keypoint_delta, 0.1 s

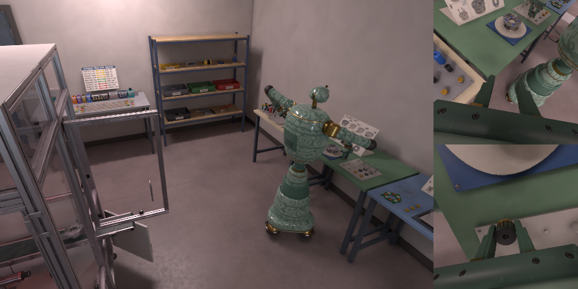R 1200 1298 2054, -1 100 -1, 92 1 38, 32. L 765 1119 2535, 61 65 -45, -59 0 -81, 40. Base. Camera 2198, 0 49 87, 100 0 0

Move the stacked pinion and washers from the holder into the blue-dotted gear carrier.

R497500550510499505492499498 L500500500499500500499500500 B500500500
